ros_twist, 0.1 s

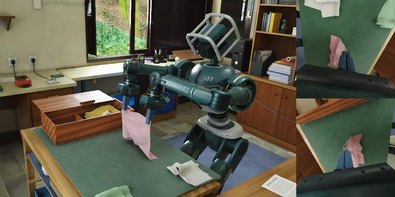R 489 -163 218, 22 1 -97, -97 0 -22, 2. L 484 51 216, 21 1 -98, 98 0 21, 2. Base. Camera 1230 1089 764, -55 -77 -32, -82 57 3

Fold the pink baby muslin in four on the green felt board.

right_twist: {linear: {x: 0.091, y: -0.003, z: -0.070}, angular: {x: 0.00, y: 0.00, z: 0.00}}
right_gripper: {position: 0.001}
left_twist: {linear: {x: 0.093, y: -0.002, z: -0.072}, angular: {x: 0.00, y: 0.00, z: 0.00}}
left_gripper: {position: 0.000}
cmd_vel: {linear: {x: 0.000, y: 0.000}, angular: {z: 0.00}}
